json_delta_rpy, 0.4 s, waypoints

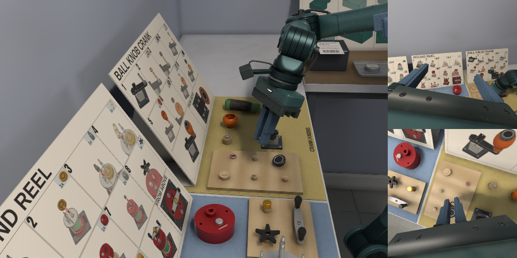R 522 -121 85, 34 7 -94, 18 -98 -1, 11. L 498 167 409, 85 -47 -24, -52 -82 -24, 110. Camera 799 538 546, -16 -84 -52, -97 22 -5

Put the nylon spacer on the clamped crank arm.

{"right": {"position": {"x": -71.3, "y": -100.3, "z": 11.1}, "rotation": {"roll": -0.2, "pitch": 0.3, "yaw": -11.0}, "grip": 0.07}, "left": {"rotation": {"roll": 0.0, "pitch": 0.0, "yaw": 0.1}}}
